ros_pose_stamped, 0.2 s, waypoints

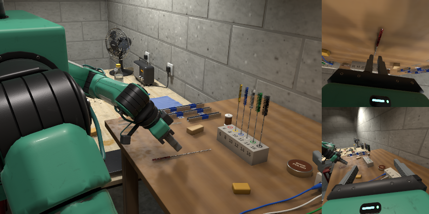R 555 -421 215, 56 83 -7, 83 -55 13, 110. L 493 24 39, 62 -13 -77, 21 98 1, 14. Camera 18 -623 488, 51 78 -38, 84 -54 1
right_pose: {position: {x: 0.5547, y: -0.4207, z: 0.2146}, orientation: {x: -0.622, y: -0.385, z: -0.623, w: 0.278}}
right_gripper: {position: 0.1100}
left_pose: {position: {x: 0.4935, y: 0.0237, z: 0.0391}, orientation: {x: 0.101, y: 0.936, z: -0.033, w: 0.335}}
left_gripper: {position: 0.0139}

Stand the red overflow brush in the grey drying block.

right_pose: {position: {x: 0.5547, y: -0.4211, z: 0.2144}, orientation: {x: -0.622, y: -0.385, z: -0.623, w: 0.278}}
left_pose: {position: {x: 0.4951, y: 0.0223, z: 0.0151}, orientation: {x: 0.100, y: 0.938, z: -0.035, w: 0.331}}
